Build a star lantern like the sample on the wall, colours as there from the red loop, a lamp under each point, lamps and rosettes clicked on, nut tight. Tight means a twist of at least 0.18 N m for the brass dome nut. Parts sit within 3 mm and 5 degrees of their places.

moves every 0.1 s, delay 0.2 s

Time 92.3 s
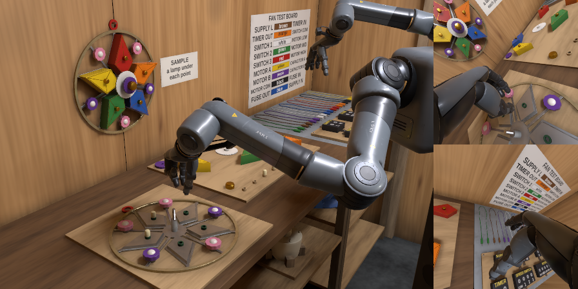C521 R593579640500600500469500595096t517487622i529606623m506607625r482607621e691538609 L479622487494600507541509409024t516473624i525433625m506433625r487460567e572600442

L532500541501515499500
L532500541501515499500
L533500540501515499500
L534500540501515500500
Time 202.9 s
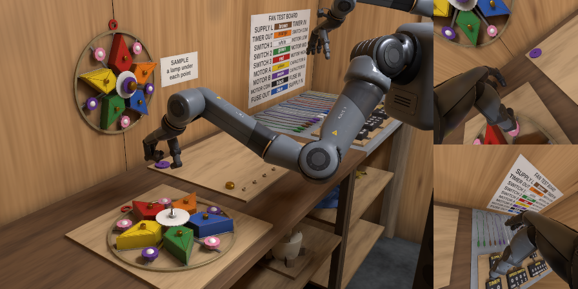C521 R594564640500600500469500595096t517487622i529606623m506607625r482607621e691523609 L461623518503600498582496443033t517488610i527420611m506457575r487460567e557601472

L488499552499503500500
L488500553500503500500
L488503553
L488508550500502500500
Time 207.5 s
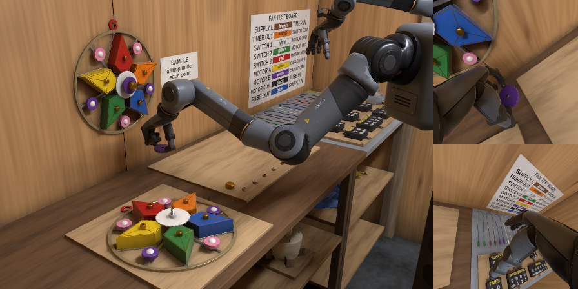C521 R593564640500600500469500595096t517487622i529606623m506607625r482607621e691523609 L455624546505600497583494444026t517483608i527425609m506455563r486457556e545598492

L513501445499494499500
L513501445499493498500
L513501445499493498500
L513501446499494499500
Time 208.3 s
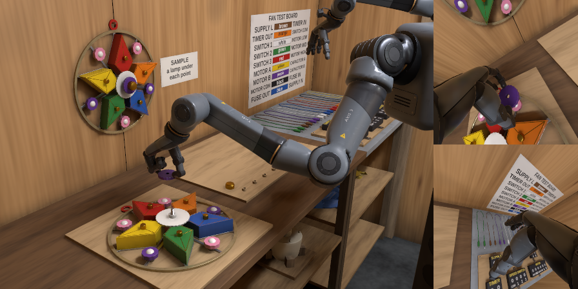C521 R593564640500600500469500595096t517487622i529606623m506607625r482607621e691523609 L464624498508600497592491462026t517483608i527425609m506455563r486457556e563602467

L512503450500494499500
L511505454500495499500
L508507466499496499500
L505509480
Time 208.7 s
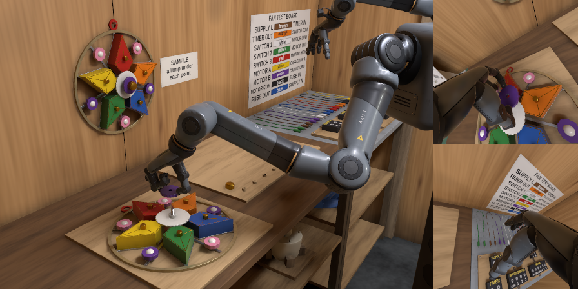C521 R593564640500600500469500595096t517487622i529606623m506607625r482607621e691523609 L469625476510600497595490471026t517483608i527425609m506455563r486457556e570601460

L502506491
hold
hold
hold
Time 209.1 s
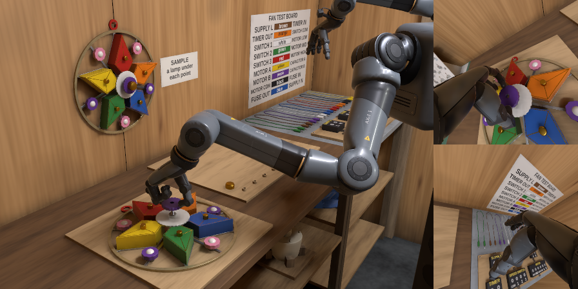C521 R593564640500600500469500595096t517487622i529606623m506607625r482607621e691523609 L470628468510599497596489473026t517483608i527425609m506455563r486457556e574601457

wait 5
L500501500
L501504501
L501506501
L500505501
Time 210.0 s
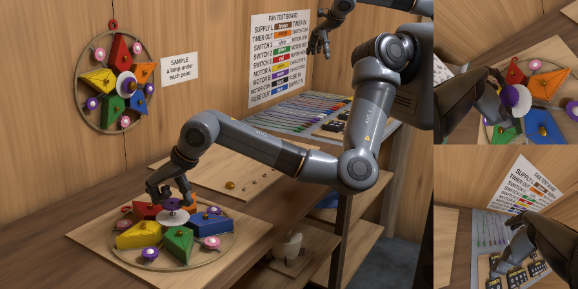C521 R594564640500600500469500595096t517487622i529606623m506607625r482607621e691523609 L470629468510599497596489473026t517483608i527425609m506455563r486457556e574601457

L500505500
L500505500
L500506500
L500506500
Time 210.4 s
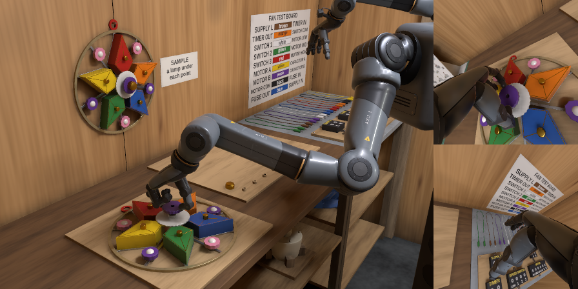C521 R593564640500600500469500595096t517487622i529606623m506607625r482607621e691523609 L470631468510599497596489473026t517483608i527425609m506455563r486457556e574602458

L500506500
L500505500
hold
hold
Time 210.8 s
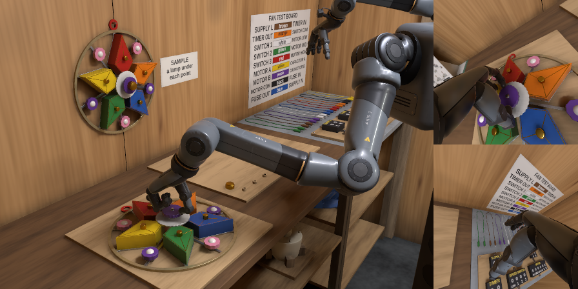C521 R593564640500600500469500595096t517487622i529606623m506607625r482607621e691523609 L470634468510599497596489473026t517483608i527425609m506455563r486457556e575602458

hold
Lt501498500i500503500
L501499500t500499500i500501500
L501496500t500501500i500499500
L500493500t500502500i500498500
L500491500499500500500t500503500i500497500
L500488500t500504502i500496502m500500501r500500501
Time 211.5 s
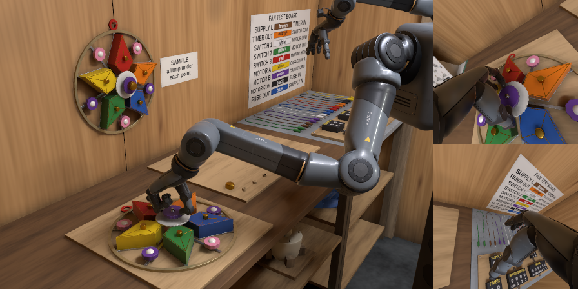C521 R593564640500600500469500595096t517487622i529606623m506607625r482607621e691523609 L470633468510599497596489473027t517483608i527425609m506455563r486457556e575602458

L500483500i500497503m500501506r500501505
L500480500i500498502m500500506r500503506
L500481499m500500506r500502507
L500485499m500500506r500501505
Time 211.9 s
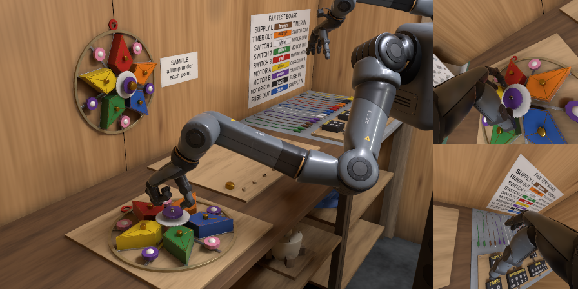C521 R593564640500600500469500595096t517487622i529606623m506607625r482607621e691523609 L470628468510599496596489473033t517487610i527421611m506456565r487458558e574601457

L500492500t501500500r500500504
Lm500500503
Lm500500502
hold
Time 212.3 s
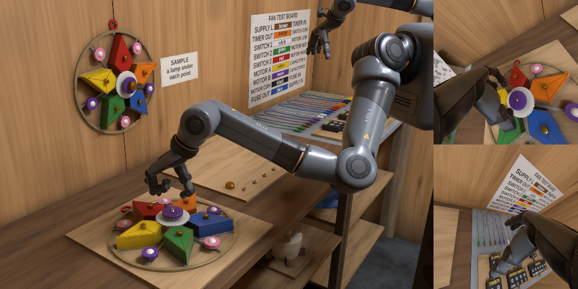C521 R594564640500600500469500595096t517487622i529606623m506607625r482607621e691523609 L470622468510599496596489473033t517488610i527420611m506456573r487460565e572599456

hold
Lt500501503i500497505m500500504
Lt500508510i501488511m500495522
Lt499517512i502480512m500472543
Lt500520508i502482507m500448542
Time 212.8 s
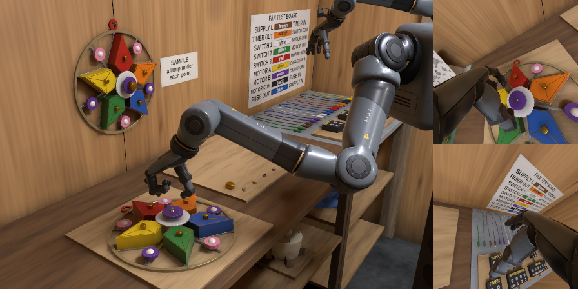C521 R593564640500600500469500595096t517487622i529606623m506607625r482607621e691523609 L470622468510599496596489473034t517488611i527419613m506456576r487460566e572599456

Lt500516502m500448525
L500499500i501495499m500463507
Lt500504499m500482500
hold
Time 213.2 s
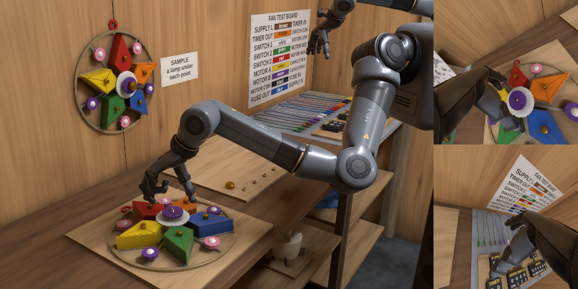C521 R593564640500600500469500595096t517487622i529606623m506607625r482607621e691523609 L470622468510599496596489473093t517511622i529396624m506405625r487460566e572599456

hold
hold
L503500511501502501500t500489502i500504501m500504500
L507500524501505501500t500484502i499510501m500510500
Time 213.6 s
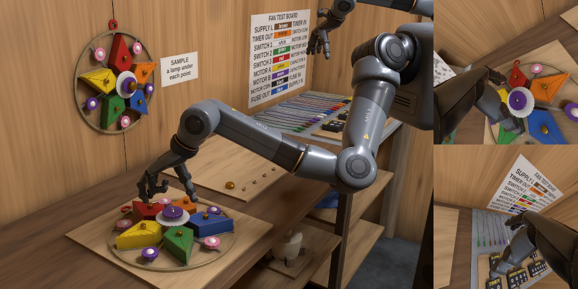C521 R593564640500600500469500595096t517487622i529606623m506607625r482607621e691523609 L470622468510599496596489473096t517513622i529394624m506393625r487460566e572599456

L511500536500508501500t500484501i499511501m500512500
L514500545500510502500t500488500i499512500m500512500
L517500548501511502500t500489500i499511500m500512500
L520500548502511502500t500489500i499511500m500512500
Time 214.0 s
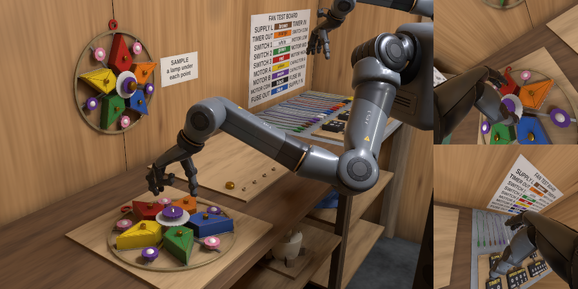C521 R593564640500600500469500595096t517487622i529606623m506607625r482607621e691523609 L474622480508600496593491465075t517496624i528405625m506404625r487460566e574601457

L523500547502511501500t500490500i499511500m500512500
L525500546501512501500t500495500i499511500m500512500
L527500544501512502500t500497500i499506500m500510500
L530500543502511502500t500498500i499505500m500505500
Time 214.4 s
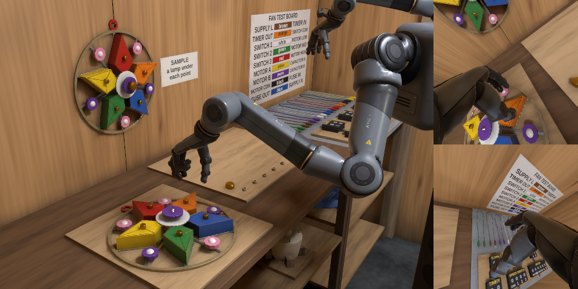C521 R593564640500600500469500595096t517487622i529606623m506607625r482607621e691523609 L484622501505600497586494450048t517484624i527420625m506419625r487460566e579605461

L532502541502511501500t500497500i500504500m500503500
L533504540502511501500t500497500e514501498
L531509535502511501500m500503500e513495488
L528514529502510501500m500501500e510489481
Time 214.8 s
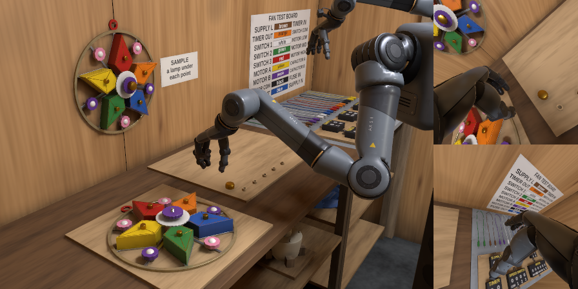C521 R594564640500600500469500595096t517487622i529606623m506607625r482607621e691523609 L498623519501600498576498435038t517481624i526427625m506426625r487460566e586608463

L519516518501506500500t500499500e508491486
L510516509501503500500m500499500e507497495
L503510503
hold
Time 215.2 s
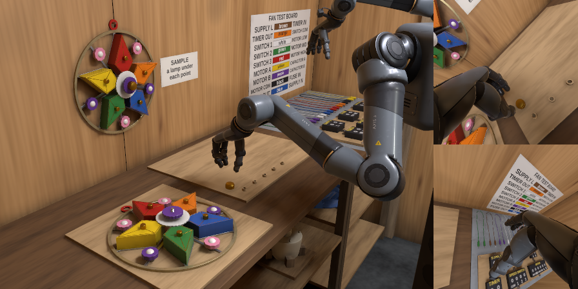C521 R594564640500600500469500595096t517487622i529606623m506607625r482607621e691523609 L509629529500600499568499427035t517480624i526428625m506428625r487460566e590605457

hold
hold
L500500500
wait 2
L500507500
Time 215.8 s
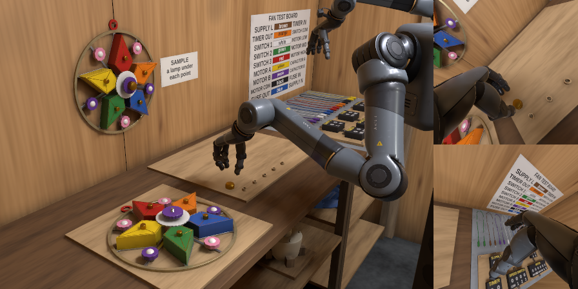C521 R593564640500600500469500595096t517487622i529606623m506607625r482607621e691523609 L509631530500600500568500427035t517479624i526428625m506427625r487460566e591605457

L500514500e500495494
L500520500500501500500e498492489
L500523500e501495494
L501521500500500499500
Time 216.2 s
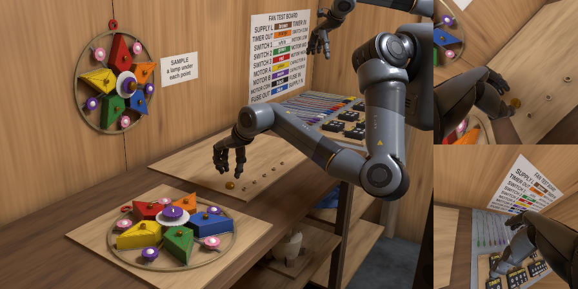C521 R594564640500600500469500595096t517487622i529606623m506607625r482607621e691523609 L509635530500600500568500426035t517479624i526428625m506427625r487460566e592604456

L501516500t500497500i500504500m500503500
L500510501t500495500i499506500m500505500
L500504500t500495500i499506500m500505500
Lt500495500i499506500m500505500
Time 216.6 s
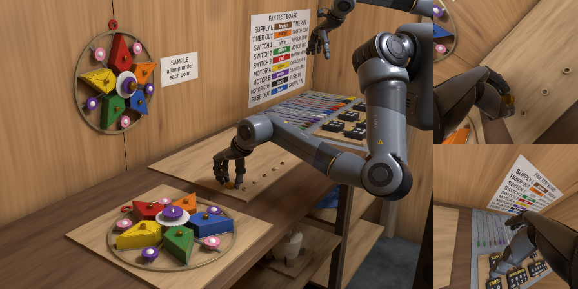C521 R593564640500600500469500595096t517487622i529606623m506607625r482607621e691523609 L509643530501600500567499426032t517478624i526430625m506429625r487460566e592603455

Lt500495500i499506500m500505500
L500500500i499506500m500505500
Lt500498499i500502499m500501499
Lt500493498i500504498m500502498r500500499
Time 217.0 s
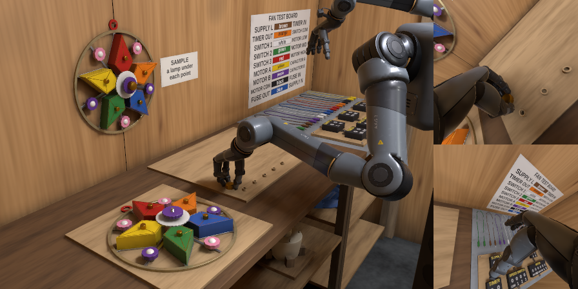C521 R593564640500600500469500595096t517487622i529606623m506607625r482607621e691523609 L509643530501600500567499426022t517473624i525436625m506435625r487460566e593603455

Lt501487497i500505498m500504498r500500497
Lt501486496i499507498m500506498
Lr500500497
Lt501488497i499508498m500507498r500500497
Lr500500497
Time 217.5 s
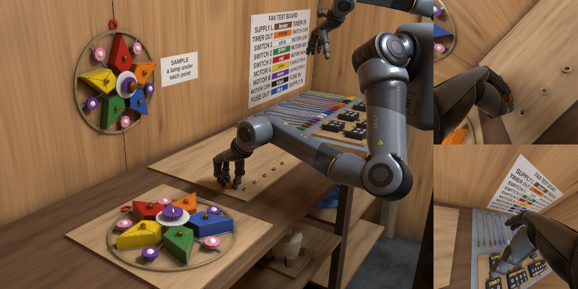C521 R593564640500600500469500595096t517487622i529606623m506607625r482607621e691523609 L509644530501600500567499426020t517472623i525437625m506435624r487460565e593604455

L500497500r500500497
L500487500
L499477499500499500500m500506498r500499497
L496471498500495500500
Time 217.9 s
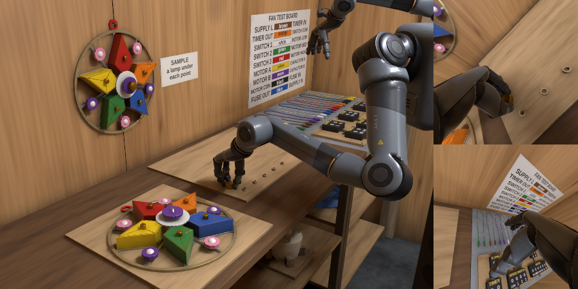C521 R593564640500600500469500595096t517487622i529606623m506607625r482607621e691523609 L509643530501600500567499426019t517472623i525438625m506435624r487460560e592603455

L491471497500490500500
L486475496500485500500r500499499
L482481494500482500500
L480486492500481500500
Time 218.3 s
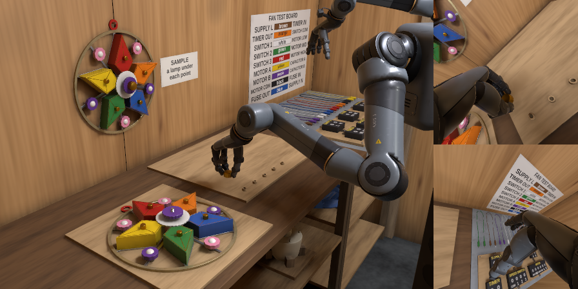C521 R594564640500600500469500595096t517487622i529606623m506607625r482607621e691523609 L507632529501600500573499432019t517472623i525438625m506435625r487459558e590603455

L479490491500481500500
L478492490500481500500
L478493488500481500500
L479495487499481501500
